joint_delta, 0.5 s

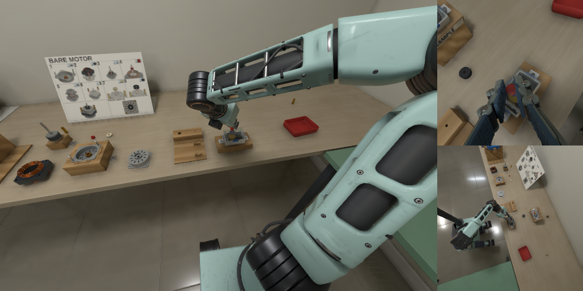R joints -114 -28 -76 127 -74 71 -72, 479 14 120, 53 -38 -76, -58 -81 0, 17. Torso joints 144. Base. Camera 0 125 502, 69 -9 -72, -12 -99 0

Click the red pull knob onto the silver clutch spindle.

R495502488507494491508484 B500500500
